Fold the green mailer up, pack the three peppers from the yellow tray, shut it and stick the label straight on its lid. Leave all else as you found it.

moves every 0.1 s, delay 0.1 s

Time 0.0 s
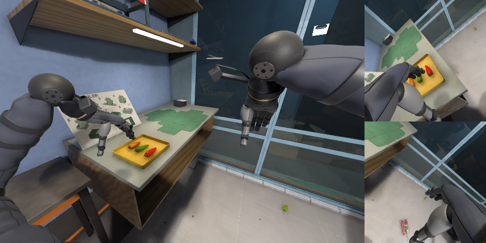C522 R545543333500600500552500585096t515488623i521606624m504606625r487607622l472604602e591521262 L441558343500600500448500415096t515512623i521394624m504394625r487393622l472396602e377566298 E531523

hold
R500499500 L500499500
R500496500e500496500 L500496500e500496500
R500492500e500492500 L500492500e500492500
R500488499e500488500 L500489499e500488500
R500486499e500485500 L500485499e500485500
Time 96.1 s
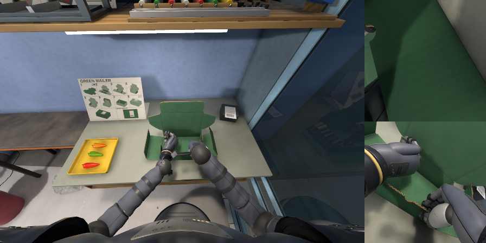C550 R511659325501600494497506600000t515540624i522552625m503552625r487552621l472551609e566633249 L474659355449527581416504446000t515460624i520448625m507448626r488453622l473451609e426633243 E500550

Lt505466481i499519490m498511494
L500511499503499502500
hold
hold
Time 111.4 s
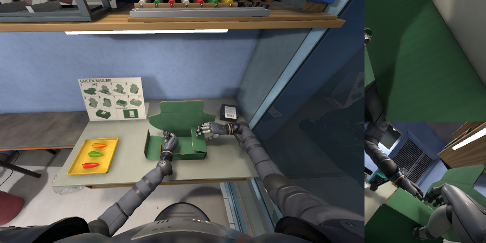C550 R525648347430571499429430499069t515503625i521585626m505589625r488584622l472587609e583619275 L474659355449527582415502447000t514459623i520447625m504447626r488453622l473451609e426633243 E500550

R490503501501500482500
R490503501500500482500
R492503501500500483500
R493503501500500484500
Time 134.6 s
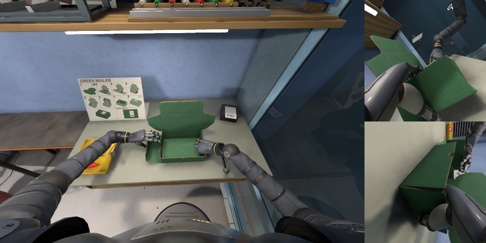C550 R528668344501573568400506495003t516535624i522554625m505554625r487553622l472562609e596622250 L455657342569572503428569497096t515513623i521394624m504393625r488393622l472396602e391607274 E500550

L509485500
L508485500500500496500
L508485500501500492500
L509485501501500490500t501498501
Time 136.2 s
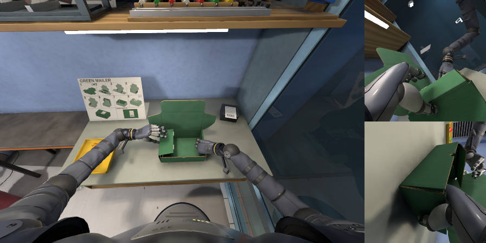C550 R528668343501573568400506495003t516535624i522554625m505554625r488552621l472562609e596622250 L468646342580560503441580498075t515497626i521410628m504403626r488406622l472404607e396612273 E500550

L499508500500500502500i500495498
Li500495498
hold
L500500499
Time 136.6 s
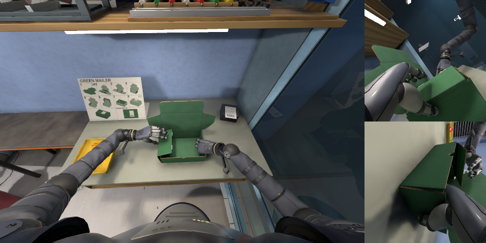C550 R528668344501573568400506495003t516535624i522554625m505554625r488552621l472562609e596622250 L468649342579561503439579498077t515498626i521409628m504403626r488406622l472405607e397612273 E500550

hold
Rm500495498 L500500500
hold
hold
hold
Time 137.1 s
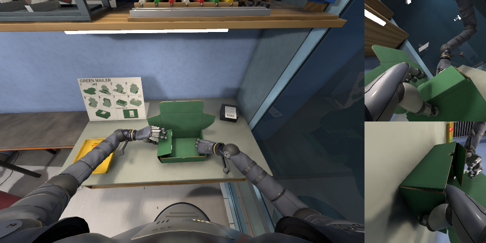C550 R528668344501573568400506495003t516535624i522554625m505554625r488552621l472562609e596622250 L467649342579561503439579498077t515498626i520409628m504403626r488406622l472405607e396612273 E500550

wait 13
Le504504497
Le511511493
Le516515492
Le519515492
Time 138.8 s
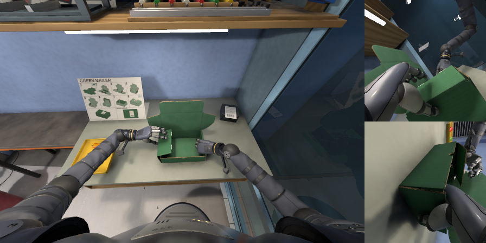C550 R528668343501573568400506495003t516535624i522554625m505554625r488552621l472562609e596622250 L467649342579561503439579498077t515498626i520409628m504403626r488406622l472405607e399614272 E500550

L501500500e520515493
Le522514494
Le523513495
Le524512496
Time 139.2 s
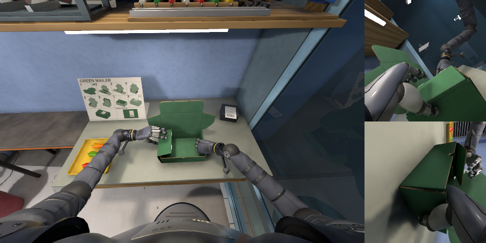C550 R528668344501573568400506495003t516535624i522554625m505554625r488552621l472562609e596622250 L467649342579561503439579498077t515498626i520409628m504403626r488406622l472405607e409622268 E500550

Le525511497
Le525509499
hold
hold
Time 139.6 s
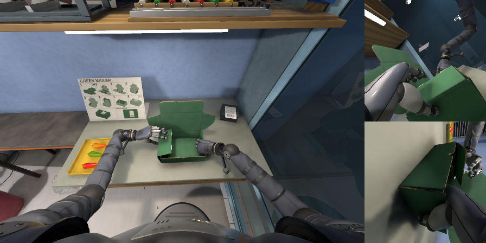C550 R528668344501573568400506495003t516535624i522554625m505554625r488552621l472562609e596622250 L467649342579561503439579498077t515498626i520409628m504403626r488406622l472405607e418626268 E500550

hold
hold
hold
hold
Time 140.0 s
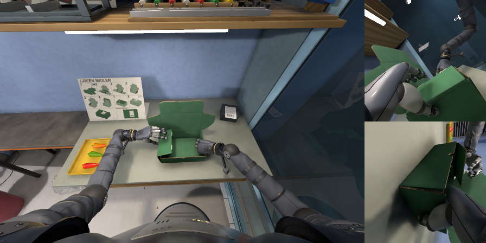C550 R528668344501573568400506495003t516535624i522554625m505554625r488552621l472562609e596622250 L467649342579561503439579498077t515498626i520409628m504403626r488406622l472405607e418626268 E500550

hold
L508495499500500508500
L516492499499499516500
L515494499499499518500t500499500
L510499500499499518500
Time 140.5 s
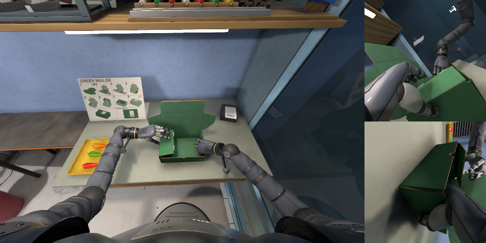C550 R527668344501573568400506495003t516535624i522554625m505554625r488552621l472562609e596622250 L472647342566575503425566496079t515500626i520409628m504403626r488406622l472405607e416626266 E500550

L507503500500500518500i500496498
L506504500500500518500i500496498
L506503500499500518500e498497507
L506502500499500516500
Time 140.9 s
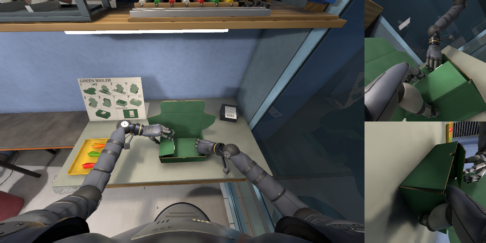C550 R528668343501573568400506495003t516535624i522554625m505554625r488552621l472562609e596622250 L473649342546589502411546496079t515500626i520409628m504403626r488406622l472405607e414624267 E500550

L506504500499500514500
L504506501499500512500
L503509501500500512500
L503511501500500512500
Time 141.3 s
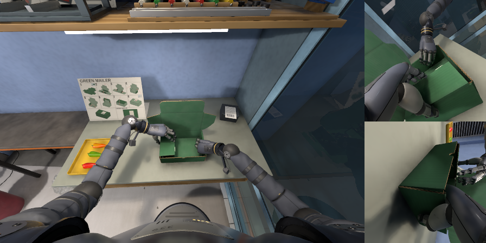C550 R528668343501573568400506495003t516535624i522554625m505554625r488552621l472562609e596622250 L475652342527596501404527495078t515499626i520409628m504403626r488406622l472405607e414623270 E500550

L501512500499500510500t500497500i501497498
L499513500499500509500t500496501
L497513501500500508500t500495501i500498499m500501500
L496511501500500507500t500495501i500498499
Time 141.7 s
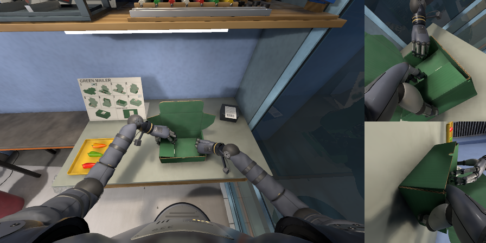C550 R528668343501573568400506495003t516535624i522554625m505554625r488552621l472562609e596622250 L474658343511599500401511495074t515496627i521410628m504403626r488406622l472405607e414622273 E500550

L495510500500500506500t500495500i500498499
L495509500500500506500t500501499i500495498
L494508500500500505500t500505499i500493498m500499500
L494508500500500504500i500493498
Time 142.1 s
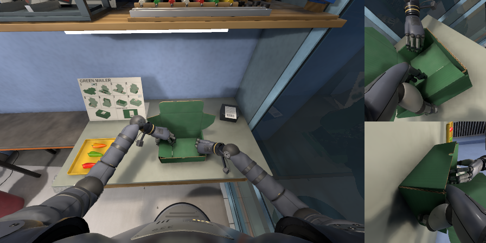C550 R528668344501573568400506495003t516535624i522554625m505554625r488552621l472562609e596622250 L472661343503600500400503495071t515494626i521411628m504404626r488406622l472405607e414621274 E500550

L493507500500500503500t500503500i500495498
L493506501i500496498
L494505501
L495505500
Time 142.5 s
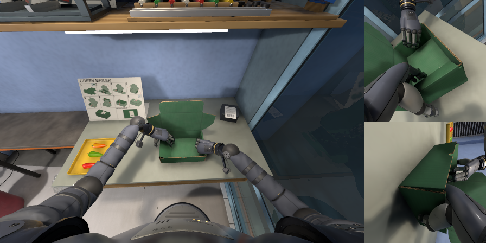C550 R527668344501573568400506495003t516535624i522554625m505554625r488553621l472562609e595622250 L469664343500600500400500496077t515498626i521407628m504403626r488406622l472405607e413621274 E500550

L496504500
L497503500501500500500i500498499
L498501499507499499500i500498499
L498500497514498498500i500498499
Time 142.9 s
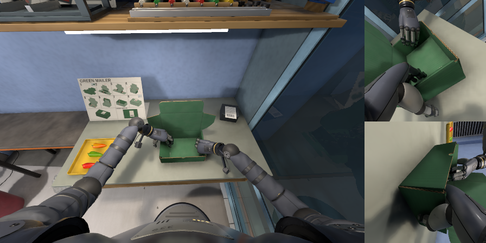C550 R527668343501573568400506495003t516535624i522554625m505554625r488552621l472562609e595622250 L467666343501600504400501495077t515498626i521407628m504403626r488406622l472405607e412622271 E500550

L498500496518497498500i500497499
L498500496518497497500
L498499497518497496500
L499500497518498495500
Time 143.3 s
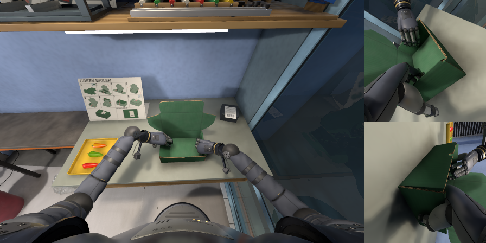C550 R527668344501573568400506495003t516535624i522554625m505554625r488552621l472562609e595622250 L467665343504595530401507492077t515498626i521407628m504403626r488406622l472405607e408625258 E500550

L499500497518498495500
L499500497518498495500
L499500497517498494500e501504471
L500501497515498494500
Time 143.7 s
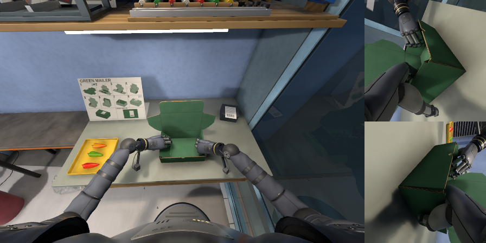C550 R528668344501573568400506495003t516535624i522554625m505554625r488552621l472562609e596622250 L467665342510584554402517492077t515498626i521407628m504403626r488406622l472405607e406627245 E500550

Ri497480490r501491495 L500500498514497494500
L500500498513497495500
L500500499508498497500
hold
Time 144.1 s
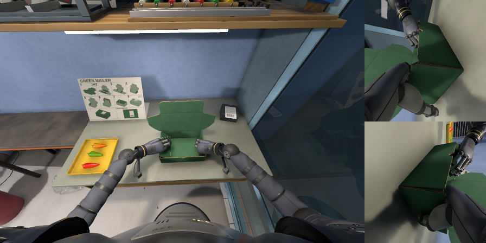C550 R527668343501573568400506495003t515535624i521554625m505554625r487552621l472562609e596622250 L467664342514573567404525492077t515498626i521407628m504403626r488406622l472405607e407627238 E500550

hold
L500501500500500500500
hold
Li500498499
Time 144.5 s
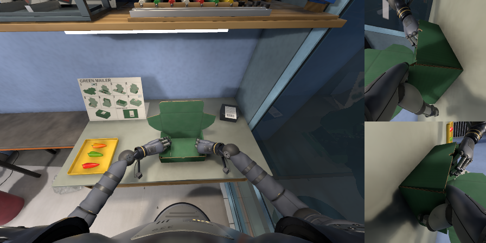C550 R528668343501573568400506495003t515535624i521554625m505554625r487552621l472562609e596622250 L467664342514572568404526492077t515498626i520407628m504403626r488406622l472405607e407627237 E500550

Li500498499
Li500498499
Li501497499
Li501497499
Li501497499
Lt500498500i500498499
Lt500497500i500498499m500501500
Lt500496500i500499499
Lt500496500i500499499
Lt500496500i500500499m500501500
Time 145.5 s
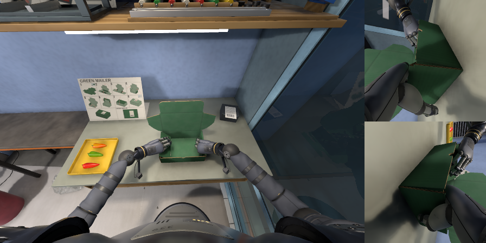C550 R527668343501573568400506495003t515535624i521554625m505554625r487552621l472562609e595622250 L467664342514572568404526492074t515495626i521408628m504404626r488406622l472405607e407627237 E500550

Lt500496500i500500499m500502500r500501500
Lt500495500i500501499l500501500
Lt500494500i500502499m500502500r500502500l500501501
Lt500494500i500502499m500503500
